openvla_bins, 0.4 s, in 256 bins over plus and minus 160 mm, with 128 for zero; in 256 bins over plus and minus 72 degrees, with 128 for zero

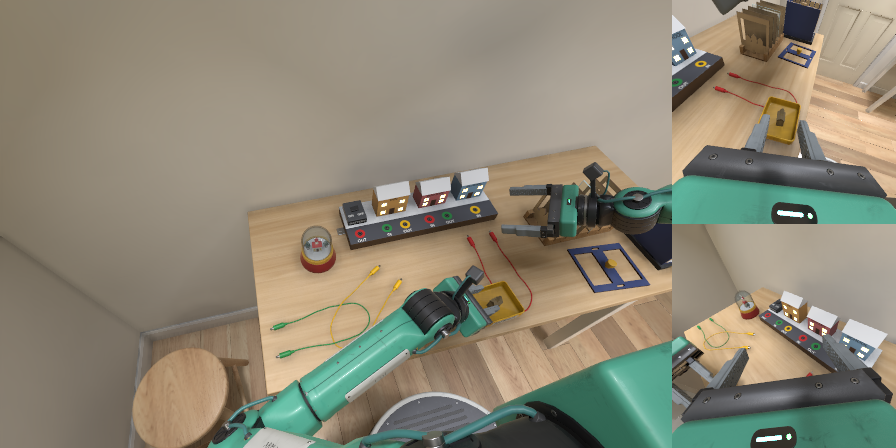R 397 -33 762, -81 -4 59, 42 -73 53, 110. L 327 165 739, 78 1 63, 42 73 -53, 42. Base. Camera 817, -1 -59 -81

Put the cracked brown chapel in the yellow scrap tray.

128 128 128 128 128 128 255 126 128 130 128 128 128 97 128 128 128
